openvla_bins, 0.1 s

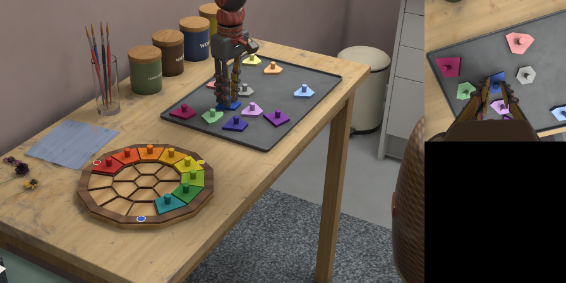R 44 -122 1765, 0 84 54, 72 -37 59, 27. Base. Camera 1721, 0 -85 -53

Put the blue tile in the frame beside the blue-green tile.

128 128 128 128 128 128 0 128 128 128
